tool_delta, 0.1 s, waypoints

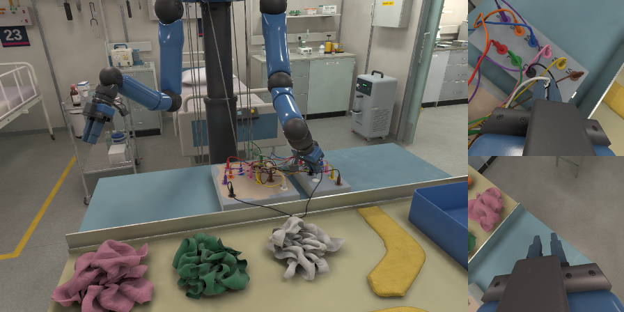R -496 376 971, -30 80 -52, -86 0 50, 21. L 276 533 1013, 42 82 38, 66 1 -75, 10. Base. Camera 630, -1 42 91, 100 3 0

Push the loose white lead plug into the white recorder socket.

R500499498 L498499501500500500490 B500500500
